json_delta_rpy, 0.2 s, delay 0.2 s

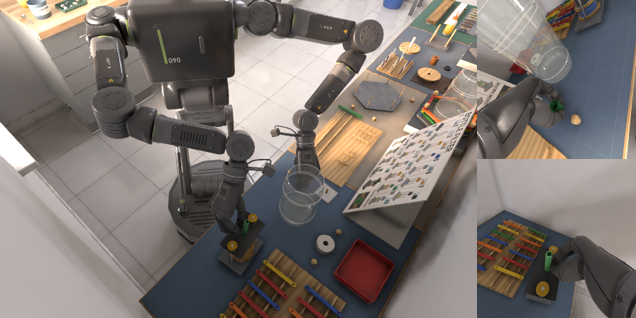R 543 109 177, 26 24 -94, 69 -72 0, 0, tips 16 43 123, 24 50 125, 6 51 124, -10 42 59, -21 41 53. L 310 346 15, 0 0 -100, -100 -1 0, 12, tips 15 -31 124, 23 -58 125, 6 -59 125, -10 -43 56, -22 -42 51. Base. Camera 865 93 893, -61 4 -79, 9 100 -2

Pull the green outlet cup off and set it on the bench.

{"right": {"position": {"x": 0.0, "y": 0.4, "z": -0.1}}, "left": {"grip": 0.00}}
